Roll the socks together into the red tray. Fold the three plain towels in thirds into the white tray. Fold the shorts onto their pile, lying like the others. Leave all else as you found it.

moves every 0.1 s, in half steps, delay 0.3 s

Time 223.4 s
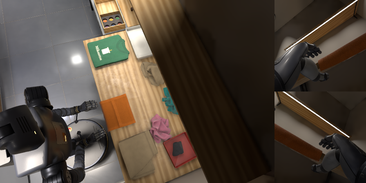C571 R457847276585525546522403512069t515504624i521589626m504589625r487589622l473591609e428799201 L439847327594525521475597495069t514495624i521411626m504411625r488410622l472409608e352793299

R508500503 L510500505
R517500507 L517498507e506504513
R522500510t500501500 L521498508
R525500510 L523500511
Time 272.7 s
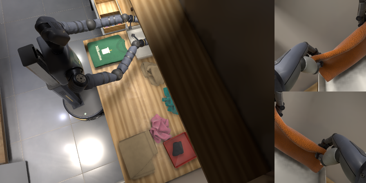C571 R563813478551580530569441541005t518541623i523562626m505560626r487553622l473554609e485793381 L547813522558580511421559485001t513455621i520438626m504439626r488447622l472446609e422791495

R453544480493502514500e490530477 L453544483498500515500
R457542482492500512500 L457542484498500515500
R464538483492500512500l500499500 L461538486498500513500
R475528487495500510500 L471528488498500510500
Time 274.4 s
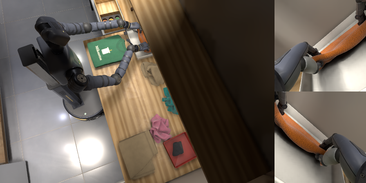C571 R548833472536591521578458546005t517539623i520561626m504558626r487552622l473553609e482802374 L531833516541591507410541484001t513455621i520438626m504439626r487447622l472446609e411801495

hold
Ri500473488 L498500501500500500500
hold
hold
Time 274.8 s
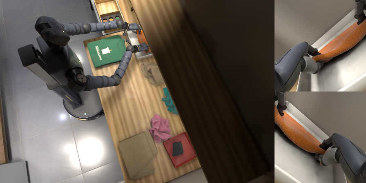C571 R546834471536591521578458546005t517539624i520561626m504558626r487552623l473553609e481803373 L529835515540591508410541483001t513455621i520438626m504439626r487447622l472446609e409802495

Rt504539477
R497504497t504536480i499475489m501487494r501499499 L497500500t507470483i500526489m500513494r500501499l500499500
R493502495497500503500t501522490i500484494m500493496r500503499l499505500 L494498500500500503500t504485493i500517494m500508497r500497500l500496500
R492500494497500505500t498501499i499498499m500502499r501508499l500508500 L493496498498500504500t502506501i501503498m500499499r500492499l499491500
R492498497t497486500i498508499m500510499r501512499l500515500 L492494497t502520503i501493499m500492499r501490499l500486500
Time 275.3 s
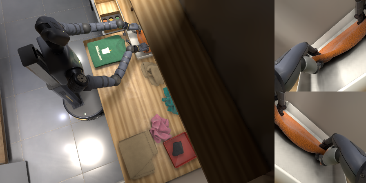C571 R546834471536591521578458546005t517539624i520561626m504558626r487552623l473553609e481803373 L529835515540591508410541484001t513455621i520438626m504439626r487447622l472446609e409802495

R493496495498502504500t497491500i499503499m500504499l499509500 L492494497500500503500t502516503i501498499m500497499r500491500l500493500
R492494497498500504500t497484500i500510499m500512500r500513500l500512500 L492496497501500504500t501521501i501489499m500490499r500487500l501490500
R490494498498500504500t499494500i500504500m500505500r499506500l500506500 L493496495498500504500t500507500i500496500m500496500r500493500l500495500
R493494498497500503500t500491500i500510500m500510500r500510500l501511500 L493496495498500504500t500509500i500490500m500490500r500490500l500489500
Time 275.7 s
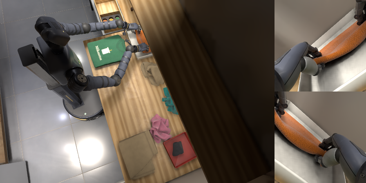C571 R544834470534592520579461547014t517534624i521563626m504562625r488560622l472562609e481803372 L528834514539592507410539483011t515463623i521437626m504437625r487440621l472437610e408802495

R494496500i500506500r500506500 L495496497
Rm500504500r500505500 Li500495500m500495500
R499500498 L499500498t500501500
hold
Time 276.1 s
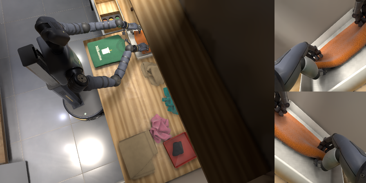C571 R543834469531593518580464547035t515521624i521572625m504572625r487572621l472574610e481803372 L526834514536593507408536483036t515479624i521429625m504428625r488428621l472427610e408802496

hold
R489496496498500504500t500497500i500503500m500503500r500503500l500503500 L490496495500500503500t500503500i500497500m500498500r500497500l500497500
R481492493497500505500t500496500i500504500m500504500r500504500l500504500 L482492492498500507500t500504500i500496500m500496500r500496500l500495500
R478476490498500504500 L476476491
R478460490 L476460491r500498500
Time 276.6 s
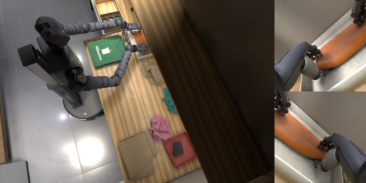C571 R542833469531593518580464547044t515517624i521576625m504576625r487577622l473579610e481803372 L525833514535593507408536483044t515483625i521424625m504423625r487424622l472422610e407802496

R480448486502506499500 L474448488502500496500
R483442480502512496500e506498489 L468442485502500490500
R486440472502514493500e508498485 L463442485502500485500
R490442464503514492500 L460446485502500485500
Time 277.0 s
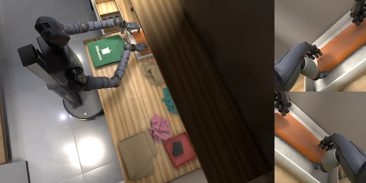C571 R538830467529594517581467548051t515514624i521580625m504580625r487580621l473583610e481804370 L522830512533594506407533483051t515486625i521420625m504420625r487420622l472417610e404802498

R494450460503514492500 L464450486502500485500
R497458460502514493500 L467456486501502486500
R501462459502516496500 L470462487501502489500
R503464458500516497500 L473464487501502489500
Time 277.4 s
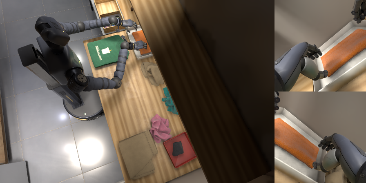C571 R535816461535592516584462539051t515514624i521580625m504580625r487581621l473583610e483804367 L514816509542591508411542483052t515487625i521420625m504419625r487419622l472417610e395804500

R503464455499516496500 L473466484502502490500
R505464451499516496500 L474466483502502490500
R508466448500514497500 L477468483502502490500
R509468447502514496500e511494477 L477470483501502489500
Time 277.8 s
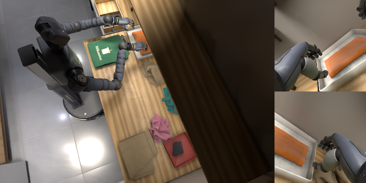C571 R535807452540591513586458529051t515514624i521580625m504580625r487581621l473583610e483805364 L508807506550586509415551485052t515487625i521420625m504419625r487419622l472417610e388806501

R511470445502516496500e512494474 L477470483501502489500
R512472441500516497500 L479474482501502492500
R515474439499516496500 L481476482501502492500
R517478435499516496500 L483478480502502490500
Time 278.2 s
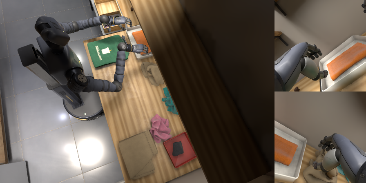C571 R537800441544589509587455519051t515514624i521580625m504580625r487581621l473583610e485804360 L502800502557582510420558487052t515487625i521420625m504419625r487419622l472417610e382807501

R520480432500516497500 L483480480502502490500
R520484432500514497500 L484484479501502489500
R521488433500514497500e507494459 L489488481501502489500
R521492439500512497500 L490492482501502492500
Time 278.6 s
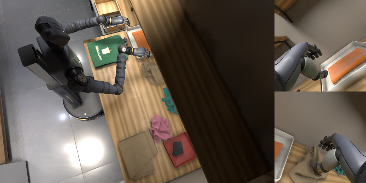C571 R540795429547588505588453510051t515514624i521580625m504580625r487581621l473583610e487804354 L499795499562578509423563488052t515487625i521420625m504419625r487419622l472417610e378808500

R517494453500510497500 L494494487500502494500
R512498468499508498500 L495498491502500496500
R507498483
hold
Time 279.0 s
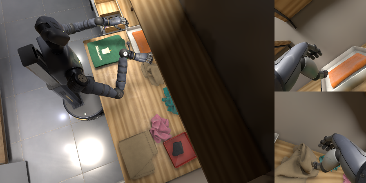C571 R545791413549587500587451499051t515514624i521580625m504580625r487581621l473583610e488803345 L496791494569572509429569490052t515487625i521420625m504419625r487419622l472417610e375810498

hold
hold
R512502492501498502500
R524504482500498503500t500499500i500501500m500501500r500501500
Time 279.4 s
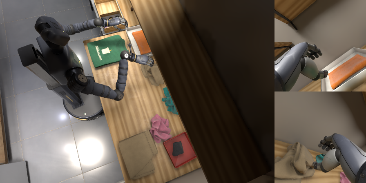C571 R547791409550587498587450496051t515514624i521580625m504580625r487581621l473583610e488803342 L495791493570571510430571491052t515487625i521420625m504419625r487419622l472417610e375811497

R539506466500496506500
R551510458501494507500l500501500
R562514449501494510500e506484452
R565518446501492510500t500499500i500501500r500501500e508482451
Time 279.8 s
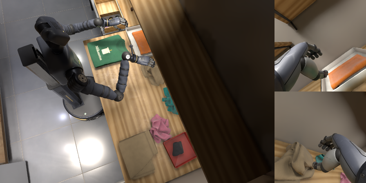C571 R550791407549587498587451497052t515513624i521580625m504580625r487581621l473583610e488803341 L495791493570571510430571491052t515487625i521420625m504419625r487419622l472417610e375811497

R566522445501492510500e505484454
R563526448501492510500
R562528449501494510500
R560530447501494510500
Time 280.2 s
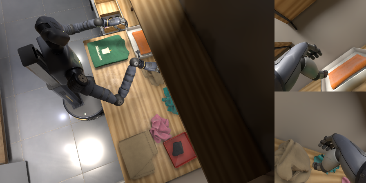C571 R564795396542591501591458502053t515512624i521581625m504581625r487582621l473584610e489800331 L495791493570571510430571491052t515487625i521420625m504419625r487419622l472417610e375811497

R559532449498492510500
R557536450498490510500
R557540453499490511500
R554546453499492511500
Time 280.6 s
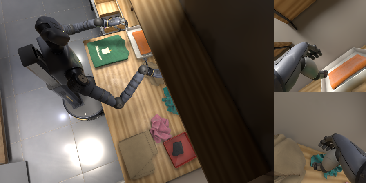C571 R577802385534594503594466507054t515512624i521582625m504581625r487582621l473584610e490797324 L495791493570571510430571491052t515487625i521420625m504419625r487419622l472417610e375812497

R550548457499492511500
R542546463499492508500
R532536472500494506500
R521524482498496504500
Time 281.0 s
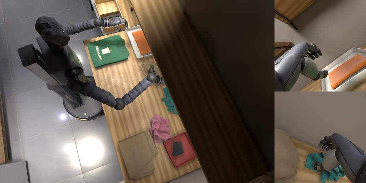C571 R589811374525597503596474514054t515512624i521582625m504581625r487582621l473584610e492793322 L495791493570571510430571491052t515487625i521420625m504419625r487419622l472417610e375812497

R511512491 L500500500
hold
hold
hold
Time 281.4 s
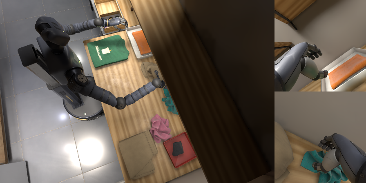C571 R595818369521598504596479519054t515512624i521582625m504581625r487582621l473584610e493791323 L495791493570571510430571491052t515487625i521420625m504419625r487419622l472417610e375812497

R507504499501502502500
R517512498500506503500t500501500i500499500r500499500
R527522498500508503500
R533530498500510503500l500499500
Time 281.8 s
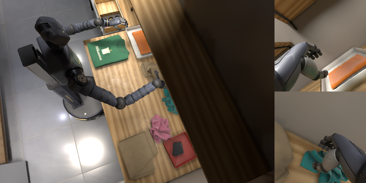C571 R595818369521598504596479518054t515512624i521582625m504581625r487582621l473584610e493791323 L495791493570571510430571491052t515487625i521420625m504419625r487419622l472417610e375812497

R527538498498512504500i500499500m500499500r500499500
R520542499498510504500t500501500m501500500r500499500l500498500
R511544498500506503500t500507500i500497500m500499500r500499500
R504544499t500501500i500499500m500500501
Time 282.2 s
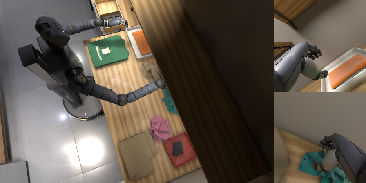C571 R601824368518598503598482512053t515513624i521581625m504581625r487581621l473583610e496790329 L496791493570571510430571491052t515487625i521420625m504419625r487419622l472417610e375812497

R502536499m500499500
R500526500498500501500
R500512500
hold
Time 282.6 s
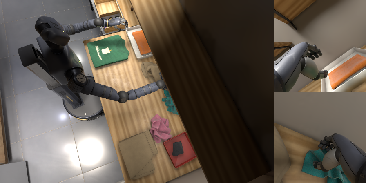C571 R603833368516599502598484508049t515516624i521579625m504581626r487581621l473582610e497789335 L496791493570571510430571491052t515487625i521420625m504419625r487419622l472417610e375812497

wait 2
Rt501507500i500497500m500498500r500494500l499495500
Rt502524496i500488499m500494499
Rt504539488i499479496m500489497r500495500l500495500
Rt503534487i499480495m500488497r500495500l500495500
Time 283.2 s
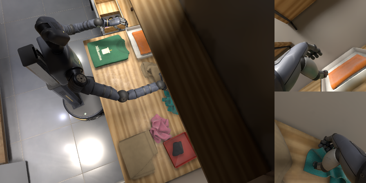C571 R603836368515599501598484509050t515515624i521579625m504580625r487580621l473582610e497790336 L495791493570571510430571491052t515487625i521420625m504419625r487419622l472417610e375812497

Rt498483504i500507501m500500501r500499500l500499500
R500500500t497470509i501513503l500501500
Rt498468508i501513503r500502500
Rt500489502i500504501m500502501
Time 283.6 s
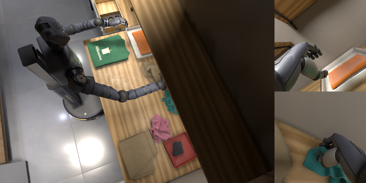C571 R603836368515599501598485509003t517547616i520562622m504569623r487574622l473575610e497790336 L496791493570571510430571491052t515487625i521420625m504419625r487419622l472417610e375812497

Rt500496500
R500500500i500498500
Rt500499500
Rt501500500
